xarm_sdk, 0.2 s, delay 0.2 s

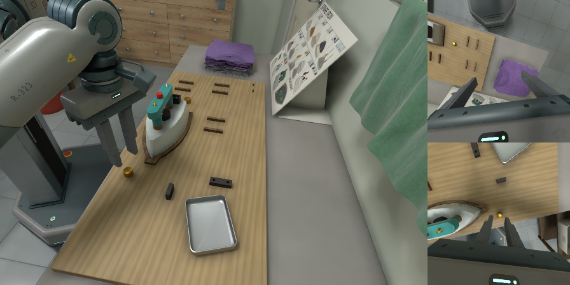R 328 -506 84, 0 0 -100, -75 -67 0, 33. L 660 -14 263, 0 0 -100, 0 100 0, 128. Base. Camera 393 -882 448, 24 69 -68, 96 -28 6
right.set_servo_cartesian([328.3, -506.1, 84.2, -180.0, 0.2, -48.2])
right.set_gripper_position(219)
left.set_servo_cartesian([660.2, -14.2, 263.0, 179.9, -0.1, -180.0])
left.set_gripper_position(850)
base.move(0.0, 0.0, 0.0)

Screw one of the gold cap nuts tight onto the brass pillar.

right.set_servo_cartesian([326.2, -508.3, 59.9, -180.0, -0.2, -47.2])
left.set_servo_cartesian([660.3, -14.1, 262.9, 179.9, -0.2, -180.0])
base.move(-0.1, 0.0, 0.0)
